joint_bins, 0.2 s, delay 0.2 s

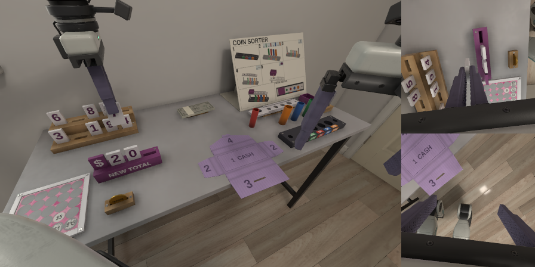R joints 124 30 -98 94 -60 97 -116, 425 -118 186, 0 0 -100, 0 -100 0, 128. L joints -11 122 27 105 124 -95 -16, 372 382 184, 0 1 -100, -67 -74 -1, 8. Torso joints 196. Base. Camera 147 35 394, 69 31 -65, 41 -91 0

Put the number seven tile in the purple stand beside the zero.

128 128 128 129 128 127 128 255 113 131 133 141 123 146 143 0 129 128 128 128
